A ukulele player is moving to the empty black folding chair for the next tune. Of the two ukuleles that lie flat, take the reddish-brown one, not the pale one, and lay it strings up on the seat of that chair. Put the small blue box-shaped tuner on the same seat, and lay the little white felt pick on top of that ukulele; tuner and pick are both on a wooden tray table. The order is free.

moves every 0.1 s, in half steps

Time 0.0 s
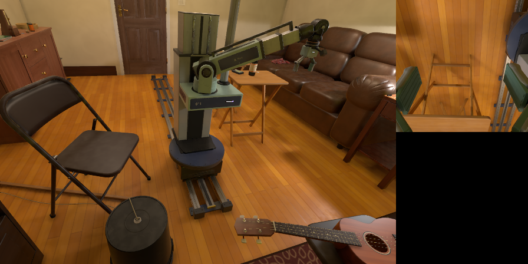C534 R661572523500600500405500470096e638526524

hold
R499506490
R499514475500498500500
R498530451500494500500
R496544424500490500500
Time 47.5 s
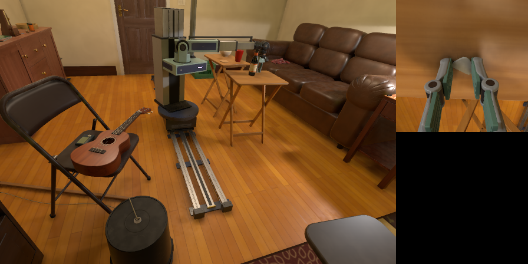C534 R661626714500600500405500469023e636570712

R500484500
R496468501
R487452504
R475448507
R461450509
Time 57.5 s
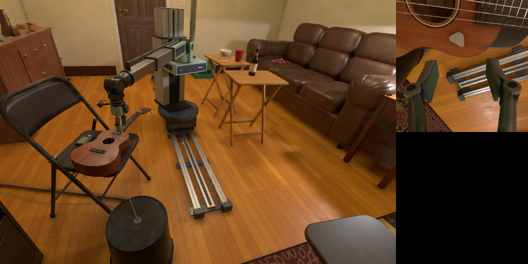C534 R412646463500600500506500600058e419588488

R573406543500500500530
R576416544
R573422543500500500512
R561436538
R551448531
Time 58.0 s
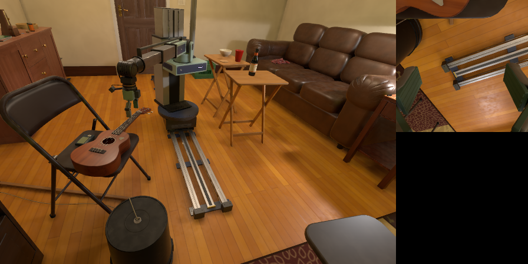C534 R428627473500600500506500600096e432572497

R533468519
R517482509
hold
hold
R500500500
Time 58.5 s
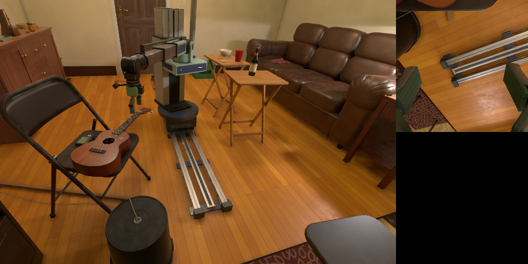C534 R431624475500600500506500600096e436568499

hold
hold
hold
hold
hold
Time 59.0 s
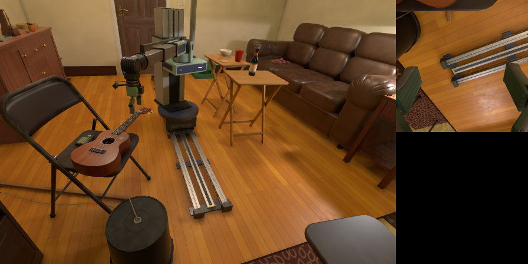C534 R431624475500600500506500600096e436568499

hold
hold
hold
hold
hold
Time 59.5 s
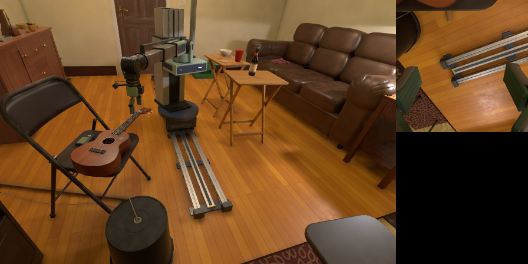C534 R431624475500600500506500600096e436568499

hold
hold
hold
hold
hold
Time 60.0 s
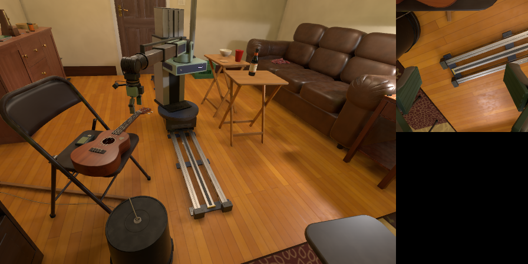C534 R431624475500600500506500600096e436568499

done
